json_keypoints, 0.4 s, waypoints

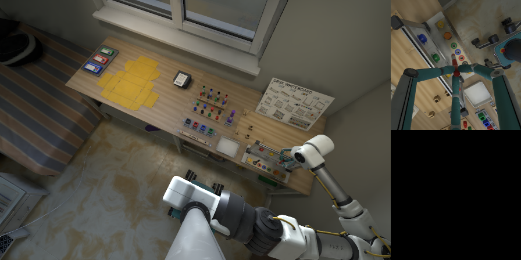R 403 -353 289, -1 1 -100, -45 89 1, 8, tips 0 -9 199, 9 5 200, -10 6 201. Base. Camera 24 12 1253, 33 16 -93, 42 -91 -1
{"arm": {"points": [404.3, -353.8, 409.0, 409.5, -365.3, 288.8, 396.7, -340.1, 289.2], "thumb": [0.0, -8.9, 199.2], "index": [9.5, 5.4, 200.5], "middle": [-10.2, 5.7, 200.8]}, "base": [0.0, 0.0, 0.000]}

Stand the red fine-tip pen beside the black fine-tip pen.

{"arm": {"points": [402.1, -309.0, 304.0, 405.5, -316.5, 183.9, 396.1, -298.8, 184.1], "thumb": [0.0, -2.5, 197.7], "index": [0.8, 1.0, 197.5], "middle": [-2.5, 0.5, 198.1]}, "base": [0.0, 0.1, 0.000]}
